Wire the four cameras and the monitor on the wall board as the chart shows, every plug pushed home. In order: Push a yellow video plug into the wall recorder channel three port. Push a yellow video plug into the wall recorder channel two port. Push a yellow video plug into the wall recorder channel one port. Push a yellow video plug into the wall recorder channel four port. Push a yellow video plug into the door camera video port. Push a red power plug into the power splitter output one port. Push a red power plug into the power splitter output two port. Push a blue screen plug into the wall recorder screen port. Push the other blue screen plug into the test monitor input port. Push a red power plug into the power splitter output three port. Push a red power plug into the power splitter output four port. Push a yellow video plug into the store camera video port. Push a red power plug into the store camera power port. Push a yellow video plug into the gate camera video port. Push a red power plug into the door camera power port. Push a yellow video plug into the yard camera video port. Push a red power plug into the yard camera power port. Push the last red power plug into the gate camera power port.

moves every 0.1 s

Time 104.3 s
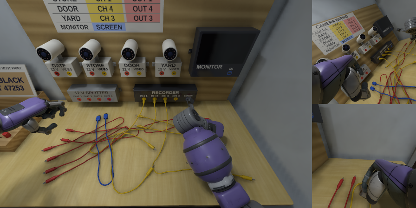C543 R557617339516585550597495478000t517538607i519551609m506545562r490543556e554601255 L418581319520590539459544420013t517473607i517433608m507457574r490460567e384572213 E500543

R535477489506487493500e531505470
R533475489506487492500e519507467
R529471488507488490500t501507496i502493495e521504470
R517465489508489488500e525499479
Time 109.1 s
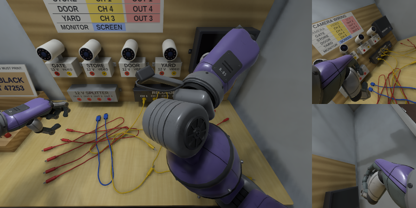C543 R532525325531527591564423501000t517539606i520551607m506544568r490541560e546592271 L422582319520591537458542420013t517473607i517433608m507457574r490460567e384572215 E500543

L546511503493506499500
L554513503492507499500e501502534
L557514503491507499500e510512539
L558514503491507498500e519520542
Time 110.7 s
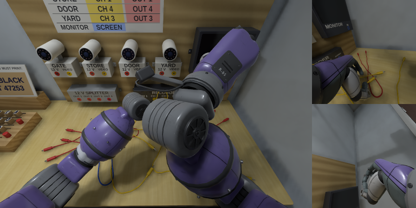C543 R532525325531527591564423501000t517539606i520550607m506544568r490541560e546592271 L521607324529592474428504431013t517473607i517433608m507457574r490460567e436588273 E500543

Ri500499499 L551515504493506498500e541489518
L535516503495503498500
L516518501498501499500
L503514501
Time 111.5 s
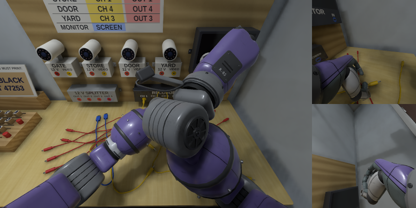C543 R532525325531527591564423501000t517539606i520551607m506544568r490541560e546592271 L537616325529589466423500436013t517473607i517433608m507456574r490460567e450586277 E500543

L503510496500501500500
L506520492499503500500
L507523491
L507520493500502500500
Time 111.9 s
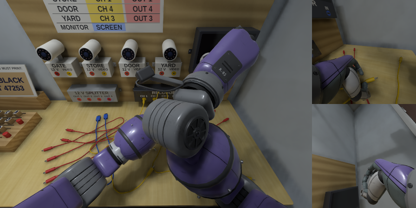C543 R532525325531527591564423501000t517539606i520551607m506544568r490541560e546592271 L540624322528589464422499438013t517473607i517433608m507456574r490460567e452588275 E500543

L506517493
L504513495
L502507497
hold
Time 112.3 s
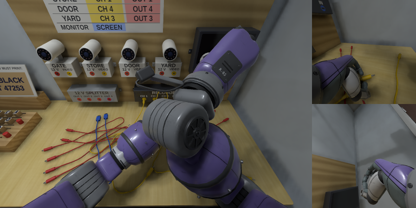C543 R532525325531527591564423501000t517539606i520551607m506544568r490541560e546592271 L541628320528589464421500439013t518473607i517433608m507456574r490460566e453589274 E500543

hold
Lr500499499
Lt500498500i500503500
Lt500496500i501505500
Lt500496500i501505500
Li501505500r500500501
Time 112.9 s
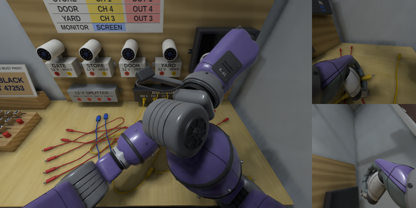C543 R532525325531527591564423501000t517539606i520551607m506544568r490541560e546592271 L541628320528589464421500439007t518469606i518438608m507456574r490459565e453589273 E500543

Lt500498500i501505500
Lt499498500i500505500
Lt499497500i500505500
Lt500497500i500505500
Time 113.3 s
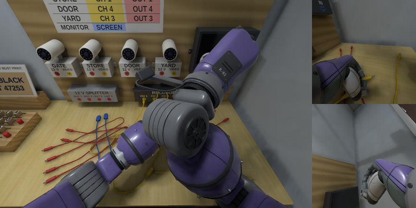C543 R532525325531527591564423501000t517539606i520551607m506544568r490541560e546592271 L541628320528589464421500439003t518467607i518443608m507457574r490460566e453589273 E500543

Lt500501500i500501500
Lt500496498i501505497m500500499r500500499
Lt501491496i502509495m500500497r500500497
Lt501488494i502511493
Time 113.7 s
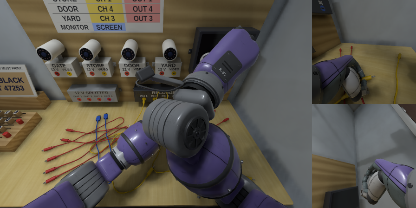C543 R532525325531527591564423501000t517539606i520551607m506544568r490541560e546592271 L541628320528589464421500439000t518466606i519445608m507456572r490459564e453589273 E500543

Rt501501499 Lm500500497r500500497
Ri500500499 Lm500500497r500500497
Lt501489495m500500497
Lm500500497r500500497
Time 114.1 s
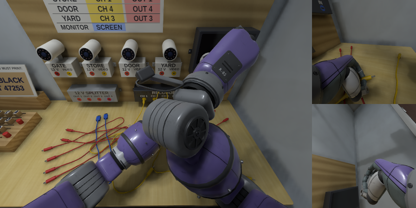C543 R532525325531527591564423501000t517539605i520551607m506544568r490541560e546592271 L541628320528589464421500439000t518466606i519445607m507456569r490459561e453589273 E500543

Ri500499500 Li502511494m500500497
Lm500500497r500499497
L500500500
L500493500m500500497r500499497
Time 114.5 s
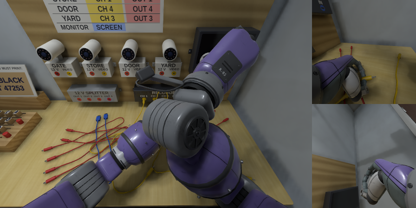C543 R532525325531527591564423501000t517539605i520551607m506544568r490541560e546592271 L541628320528589464421500439000t517466606i522445608m507456565r490458558e453589273 E500543

Rt500502500 L499484500t501490495i499510494
L499477500t501494497i498507497m500499498r500499498
L500477500t501495497i499506497
L500485500m500499499r500499499
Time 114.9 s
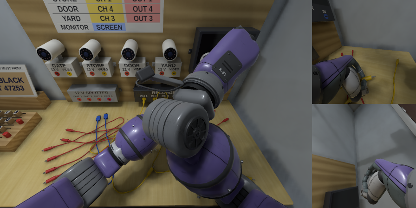C543 R532525325531527591564423501000t517539606i520551607m506544568r490541560e546592271 L541620320528589464421500439001t517466606i519445608m507456563r490457556e452588275 E500543

Ri500498499
L500500500
Rt501502499
R501500501 L501499499
R504500506496498499500t501498500i500503500m500500502r500500501 L501497492500497500500
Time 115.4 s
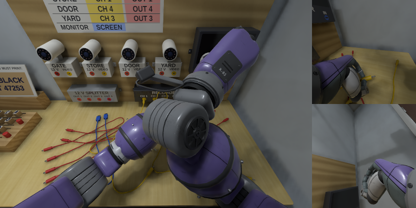C543 R533525325531527591564423501000t517539606i520551607m506544568r490541560e546592271 L541618320528589464421500439001t517466606i519445608m507455563r490457555e452587275 E500543

R508501513490495497500t501492502i499511501m500500504r500499504 L501496484500495500500
R513502520484493496500t500488501i498515501m500500506r500499505 L500495479500494500500
R516502525480491495500i498513501e510488514 L499494478500494500500t500494497i501507496
R518502529477489493500i498506500r500500502e513482519 L499494478500494500500
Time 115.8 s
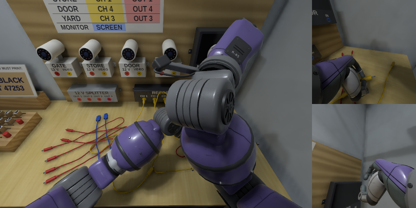C543 R537527333524545586558423524010t517529607i518565608m506544573r490540565e549589275 L541616312531589467427500432001t517466606i519445608m507455563r490457555e449592270 E500543

R519502530476488493500r500500501e512480520 L499495478500494500500t500493497
R520504530475487493500e513479520 L499495478500494500500t500492496i502509495
R520506528476486493500e517478517 L499494478500494500500t501491496i502510494
R522511523477484493500e526482511 L499494479500494500500t501492496i502509495
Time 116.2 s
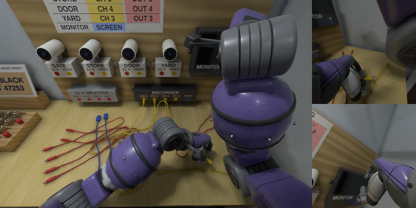C543 R545530345516571568542432561013t517527607i517566608m506544574r490540566e555580283 L541614302534589470433500425001t517466606i519445608m507455563r490457555e447596264 E500543

R525518517479482493500e529489503 L499495482499495500500t500495498i501506497
R527527507482480494500e535499491 L500498489499497500500
R527534497485478495500e536509479 Li501506496
R527539485489476496500 L500500500
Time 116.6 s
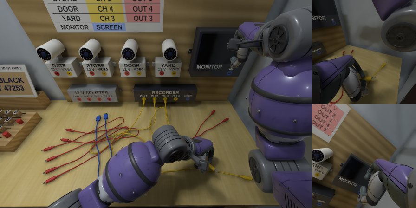C543 R556541348507587549514450586013t517527607i517566608m506544574r490540566e569579279 L541612297536589471438500422001t516466607i519445608m507455563r490457555e446598260 E500543

R526544476493475498500
R525545471496476500500
R524545470497477500500
R522542472497478500500e511520453
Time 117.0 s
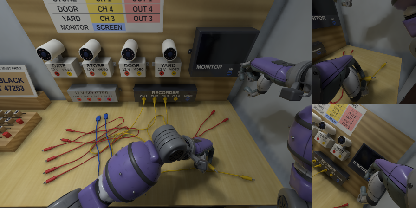C543 R566561336492590543481457588013t517527607i517566608m506544574r490540566e580591258 L541612297536589471437500422001t516466607i519445608m507455563r490457555e446598260 E500543

R520539475497480500500e506514461
R514529481498485500500
R509519488498490500500
R505510494
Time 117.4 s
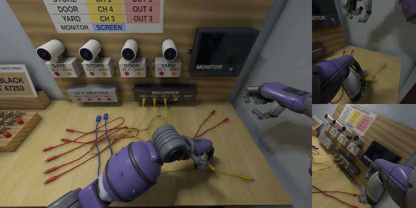C543 R573574328483591537461459582013t517527607i517566608m506544574r490540566e582596245 L541612297536589471437500422001t516466607i519445608m507455563r490457555e446598260 E500543

R502504498499498500500
hold
R500501500
hold
hold
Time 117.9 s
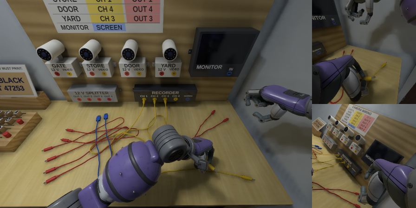C543 R574575327482592536459460582013t517527607i517566608m506544574r490540566e583596244 L541612297536589471437500422001t516466607i519445608m507455563r490457555e446598260 E500543

L498499505496496499500
L496498511492492497500
L494498517487487495500e496498505
L493497522483483493500e491494510
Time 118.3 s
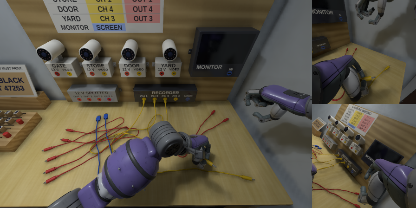C543 R574575327482592536459460582013t517527607i517566608m506544574r490540566e583596244 L540612300541585467444495417001t516466607i519445608m507455563r490457555e446598261 E500543

L491497526480480492500e489492512
L491496526480480492500e488491512
R500500500 L491497525480480492500e491493509
L492496525480479492500e493494507
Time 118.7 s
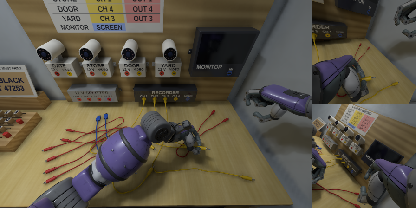C543 R574575327482592536459460582013t517527607i517566608m506544574r490540566e583596244 L537610311561568459468474409001t516466607i519445608m507455563r490457555e441595266 E500543

L492497525480479492500t500494497i501507496e494495506
L491497524480480493500e494495507
L491497523480480492500t500493496i502508495e495495506
L492497522480480492500t500494497i502507496e498497504
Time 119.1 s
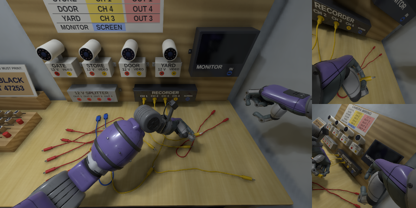C543 R574575327482592536459460582013t517527607i517566608m506544574r490540566e583596244 L534607323583544465493446416001t516466607i519445608m507455563r490457555e438592268 E500543

L492497523480480492500i501508495e497495506
L493497523480480493500i500507496e499496505
L492497522480480493500t501493497e503498503
L493496522480480492500t501492496i502509495e500496505
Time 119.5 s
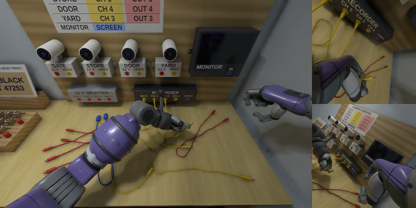C543 R574575327482592536459460582013t517527607i517566608m506544574r490540566e583596244 L530605334595525482508422438001t516466607i519445608m507455563r490457555e438591270 E500543

L493496522480480492500t501491496i502510494e500495506
L493496523480479492500t501490495i502511493
L494496521480480492500t501489494i502512492e504496505
L494496521479480492500i502511493e501493509
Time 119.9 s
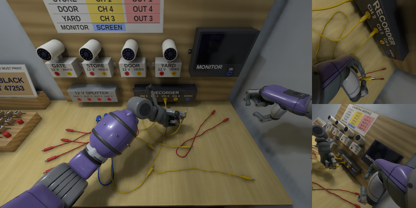C543 R574575327482592536459460582013t517527607i517566608m506544574r490540566e583596244 L528603344599510506512406467000t515466607i522446608m507455563r490457555e439589273 E500543

L493496522480480493500t502489494i499510494
L494496522480480493500
L495498524480480493500
L495503525482482493500
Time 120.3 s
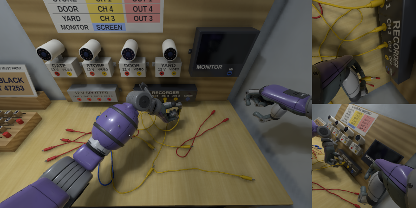C543 R574575327482592536459460582013t517527607i517566608m506544574r490540566e583596244 L525601355594505534505400500000t514466606i519445608m507455563r490457555e443587276 E500543

L497514525489488495500
L498523525495494498500
L499521520t504488494
L500515516
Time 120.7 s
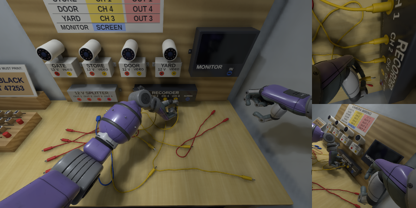C543 R574575327482592536459460582013t517527607i517566608m506544574r490540566e583596244 L523608366590505544500401512000t515466606i519445608m507455563r490457555e449584279 E500543

L500508510500500500500t504490495i502510495
L500503504t503493497i501507497
Lt502494497i499506497
L500500501
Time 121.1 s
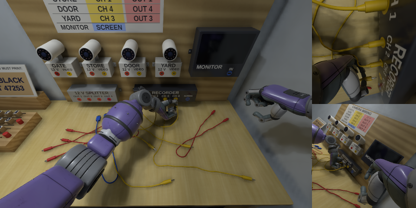C543 R574575327482592536459460582013t517527607i517566608m506544574r490540566e583596244 L523610368590505543499401512001t516466607i522446608m507455563r490457555e451582281 E500543

hold
hold
hold
L500500504501501500500t501492496i501507496
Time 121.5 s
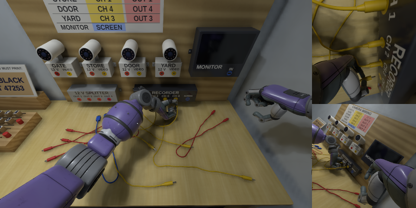C543 R574575327482592536459460582013t517527607i517566608m506544574r490540566e583596244 L523611369590505544500401512001t517466607i519445609m507455563r490457555e452582281 E500543

L500500508503502500500
L501499508i501508495
L501499507
L500499507
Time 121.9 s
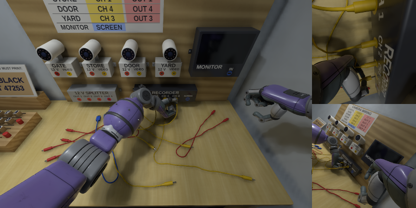C543 R574575327482592536459460582013t517527607i517566608m506544574r490540566e583596244 L524610372591504542500400509001t517466607i519445609m507455563r490457555e454579284 E500543

L499500506
hold
L500499502t502490495i502509494
Lt502489495i502511494
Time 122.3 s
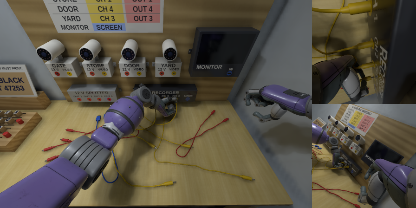C543 R574575327482592536459460582013t517527607i517566608m506544574r490540566e583596244 L523610373591504542500400509001t516466607i519445608m507455563r490457555e454577285 E500543

Lt503487494i503512493
L500500501t503486493i502513492
Lt503485492i501515490
Lt503484491i503516489
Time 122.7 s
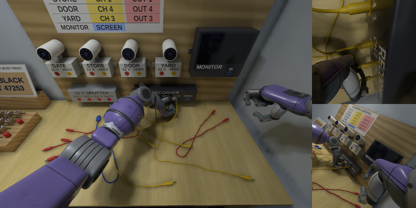C543 R574575327482592536459460582013t517527607i517566608m506544574r490540566e583596244 L523610373591504542500400509000t516465607i519445609m507455563r490457555e454577285 E500543

Lt504482490i504517488
L500501502t504481489i504518487
L500500504t504480488i504519486
L500500506
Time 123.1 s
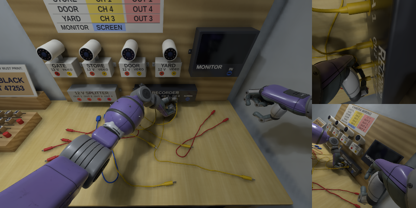C543 R574575327482592536459460582013t517527607i517566608m506544574r490540566e583596244 L524610374591504542500400509000t516465607i519445609m507455563r490457555e455577285 E500543

L500499507e500491506
L500499506e498491507
L499499507e500491506
L499499508e502490506
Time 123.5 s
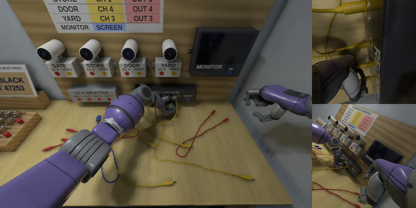C543 R574575327482592536459460582013t517527607i517566608m506544574r490540566e583596245 L524610375591504542500400509000t515465606i519445609m507455563r490457555e455574288 E500543

L499499508e503490506
L498498508e502491505
Le501493504
L499498505501500500500
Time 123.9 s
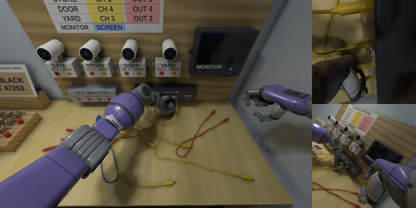C543 R574575327482592536459460582013t517527607i517566608m506544574r490540566e583596245 L524610377591504542500400509000t515465606i518445609m507455563r490457555e455572289 E500543

hold
hold
L499499502500500500500t505483490i504517488m500500501r500500501
L500500500t504493496i502506494m500501505r500502505
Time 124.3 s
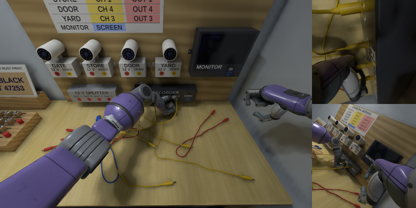C543 R574575327482592536459460582013t517527607i517566608m506544574r490540566e583596244 L524610376591504542500400509000t515465606i519445609m507455563r490457556e454572288 E500543

Lt503503500i500494498m500502508r500501505
L498500500t502508502i499489499m499500506r500503507
L492499496t501509501i498488500m499500506r500501507
L486499489i498490500m500500505r500501505
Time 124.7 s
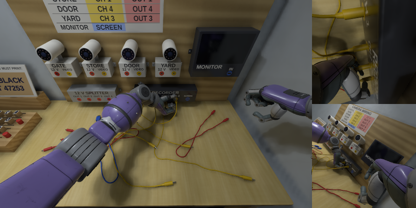C543 R574575327482592536459460582013t517527607i517566608m506544574r490540566e583596244 L521610375591504542500400509013t517472607i518433608m506456572r490460565e452574287 E500543

L483494481t500502499
L482489473500501501500i499500500
L484483464501502502500t500499500i500503501
L487479457502505504500e460511481
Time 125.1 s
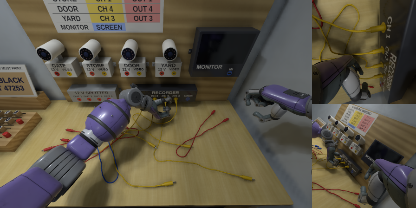C543 R574575327482592536459460582013t517527607i517566608m506544574r490540566e583596244 L514604361591506541503400508014t517473606i517432608m507457574r490460566e438582280 E500543

L492478451505510510500i500502500e463502488
L497479449508515516500
L500480448509518520500
L501480450510520521500
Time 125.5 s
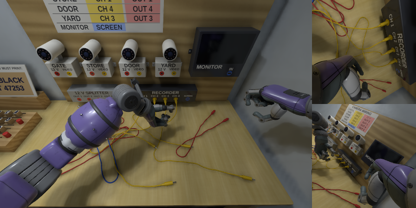C543 R574575327482592536459460582013t517527607i517566608m506544574r490540566e583596244 L513596339594526523528404493012t517472607i517433608m507457574r490460566e424581276 E500543

L500481452510520520500
L497481454510520520500
L488482460512519520500e487479510
L477484468514520519500e480477507
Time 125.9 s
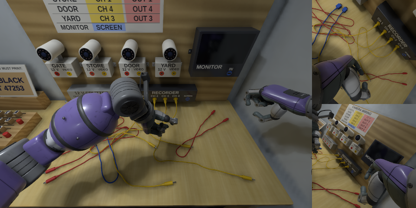C543 R574575327482592536459460582013t517527607i517566608m506544574r490540566e583596244 L509589319586551504549420467012t517472607i517433608m507457574r490460566e419574280 E500543

L463486480516520517500e468477498
L451488491517519514500e457477487
L443489499518518512500e449476476
L441490503518518511500
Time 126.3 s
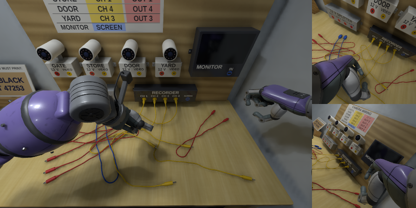C543 R574575327482592536459460582013t517527607i517566608m506544574r490540566e583596244 L487585315573568498550444435012t517472607i517433608m507457574r490460566e402564274 E500543

L440491505518518510500
L440492505518517509500
L440492505518516509500
L440492504518516510500
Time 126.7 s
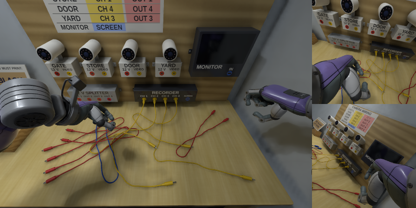C543 R574575327482592536459460582013t517527607i517566608m506544574r490540566e583596244 L460581317562578501537472412012t517472607i517433608m507457574r490460566e381552253 E500543

L440493504518517510500
L438492504518517510500
L441492504518517510500
L444494504519517511500
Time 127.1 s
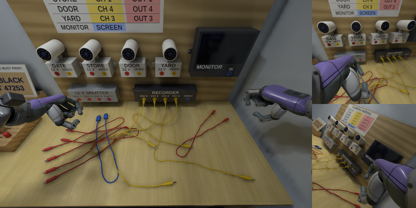C543 R574575327482592536459460582013t517527607i517566608m506544574r490540566e583596244 L433579319550586509514502401012t517472607i517433608m507457574r490460566e371532230 E500543

L454496503519517512500
L466498502519517514500e501481482
L478502501520517516500
L489505499519517517500
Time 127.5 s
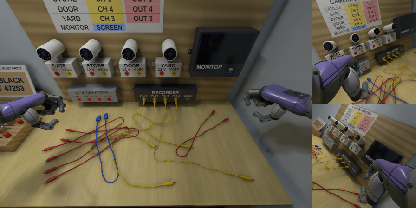C543 R574575327482592536459460582013t517527607i517566608m506544574r490540566e583596244 L419579320535591524486530406012t517472607i517433608m507457574r490460566e372522220 E500543

L497508498517516516500
L500508499516514516500
L502506499513511512500
L502504499509508508500
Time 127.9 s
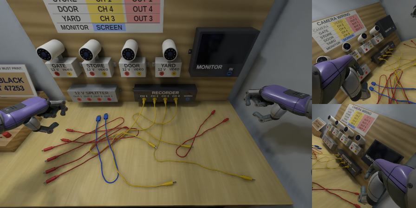C543 R574575327482592536459460582013t517527607i517566608m506544574r490540566e583596244 L419582320522590538461543419012t517472607i517433608m507457574r490460566e372521220 E500543

L501502499504504504500
L500501500
hold
hold
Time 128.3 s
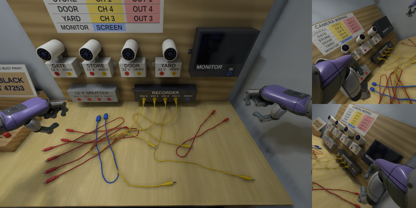C543 R574575327482592536459460582013t517527607i517566608m506544574r490540566e583596244 L419582320520590539459544420012t517472607i517433608m507457574r490460566e372521220 E500543

hold
L502500500
L507500502500502500500
L513500504500505501500
L519499505500507501500
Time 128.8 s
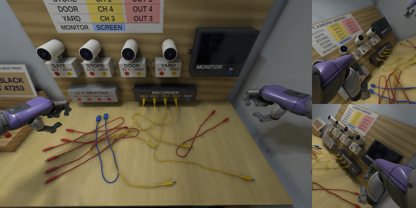C543 R574575327482592536459460582013t517527607i517566608m506544574r490540566e583596244 L421582321521590539457544421012t517472607i517433608m507457574r490460566e371523221 E500543

L525498506500508501500
L530498507501509501500
L532497508502510501500
Re500500500 L532494507502510501500e502527518
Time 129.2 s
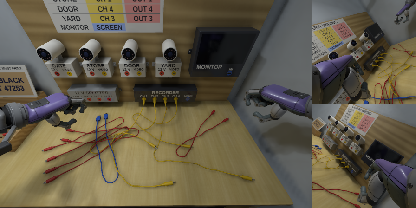C543 R574575327482592536459460582013t517527607i517566608m506544574r490540566e583596244 L434581324525590536445544429012t517472607i517433608m507457574r490460566e371531228 E500543

L530493506502509501500e504532516
L526492505503508500500e507538514
L521489507504506499500e508540510
L512490506503503499500e510541505
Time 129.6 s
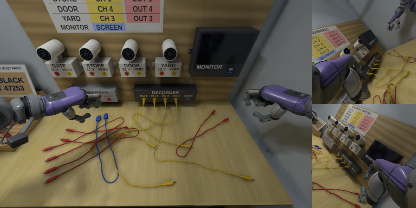C543 R574575327482592536459460582013t517527607i517566608m506544574r490540566e583596244 L446577327529588537437546438012t517472607i517433608m507457574r490460566e374546234 E500543

L502491504503500499500e512541499
L493493503502497498500e514542494
L485496501501495498500e516539491
L478500499500493499500e517537486
